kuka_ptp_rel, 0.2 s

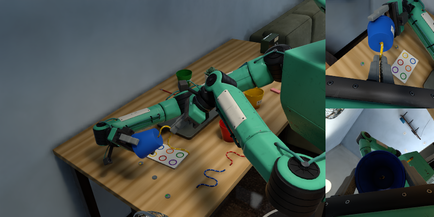R joints 61 29 -46 50 -29 109 42, 658 -204 1035, -49 86 12, -56 -20 -80, 85. L joints 95 6 -83 106 -126 82 74, 555 -163 1098, 63 -33 -70, -46 -89 0, 4. Torso joints 606. Base. Camera 833 599 1680, -26 -81 -53, -92 37 -11

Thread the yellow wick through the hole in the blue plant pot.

R: PTP_REL {A1 -3.23, A2 -0.16, A3 0.86, A4 1.11, A5 4.72, A6 -1.65, A7 4.67}
R: GRIP(80.7)
L: PTP_REL {A1 -0.31, A2 -0.10, A3 -0.27, A4 -0.40, A5 -0.36, A6 -0.38, A7 -0.15}
L: GRIP(4.2)
